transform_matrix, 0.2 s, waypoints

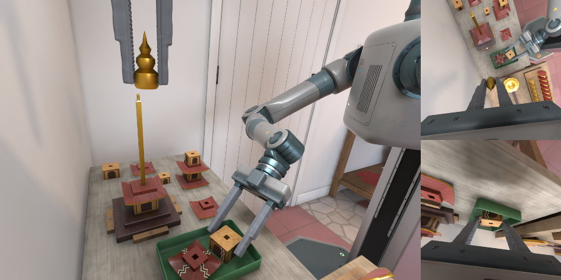R 438 368 39, 40 65 -64, -85 52 -1, 68. L 542 487 377, 0 1 -100, -88 -47 0, 26. Base. Camera 403 718 396, 22 -91 -35, -96 -26 6
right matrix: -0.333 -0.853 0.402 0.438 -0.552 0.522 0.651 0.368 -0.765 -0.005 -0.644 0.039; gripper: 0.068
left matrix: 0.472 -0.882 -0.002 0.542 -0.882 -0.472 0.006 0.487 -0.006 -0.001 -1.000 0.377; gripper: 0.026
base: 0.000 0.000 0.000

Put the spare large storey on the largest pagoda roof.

right matrix: -0.332 -0.853 0.403 0.435 -0.551 0.522 0.651 0.365 -0.766 -0.005 -0.643 0.043
left gripper: 0.000
